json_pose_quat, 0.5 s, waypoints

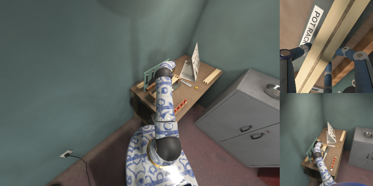R 605 -268 69, 0 2 -100, 88 47 1, 54, tips 0 -46 147, 23 19 144, -21 19 143. Base. Camera 14 134 778, 61 -14 -78, -22 -97 0
{"arm": {"position": [0.605, -0.268, 0.069], "rotation": [0.003, -0.516, -0.857, -0.008], "gripper": 0.054, "thumb": [0.000, -0.046, 0.147], "index": [0.023, 0.019, 0.144], "middle": [-0.021, 0.019, 0.143]}, "base": [0.000, 0.000, 0.000]}

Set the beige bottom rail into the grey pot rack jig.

{"arm": {"position": [0.606, -0.269, 0.028], "rotation": [0.014, -0.514, -0.858, -0.012], "gripper": 0.038, "thumb": [0.000, -0.027, 0.143], "index": [0.021, 0.007, 0.142], "middle": [-0.019, 0.006, 0.141]}}
